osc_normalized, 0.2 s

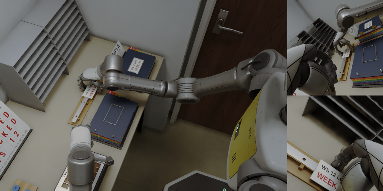R 747 -214 25, 0 0 -100, 100 -1 0, 58, tips 13 14 134, 25 88 135, 7 88 135, -11 43 72. L 618 90 161, 13 -23 -96, -49 83 -27, 0, tips 25 -68 94, 24 -58 110, 6 -43 69, -11 -41 63. Base. Camera 346 483 1128, 12 -56 -82, -95 -31 8

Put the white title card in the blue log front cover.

[0.000, 0.000, 0.000, 0.000, 0.000, 0.000, 0.05, 0.002, 0.006, 0.000, 0.000, -0.015, 0.000, 0.000, -0.009, 0.000, 0.000, 0.000, 0.000, 0.000, 0.000, 0.000, 0.000, 0.000, 0.000, 1.00, 0.000, 0.000, 0.000, 0.000, 0.000, 0.000, 0.000, 0.000, 0.000, 0.000, 0.000, 0.000, 0.000, 0.000, 0.000]
